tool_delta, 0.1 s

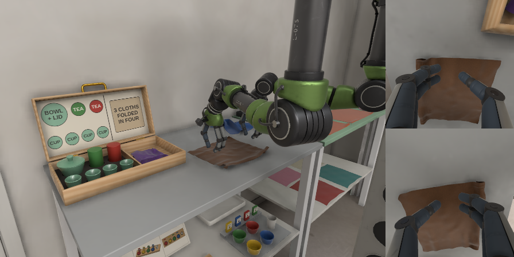R 250 373 1014, 2 100 -2, 60 -3 -80, 33, tips 0 -26 145, 12 25 147, -12 25 147. L 73 373 877, 2 100 -2, -63 2 78, 33, tips 0 26 145, 12 -25 147, -12 -25 147. Base. Camera 1290, 0 32 95, 100 1 0

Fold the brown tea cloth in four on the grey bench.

R500499503500500499501t500500500i500500500m500501501 L499500503500500499501t500500500i500500500m500500500 B500500500
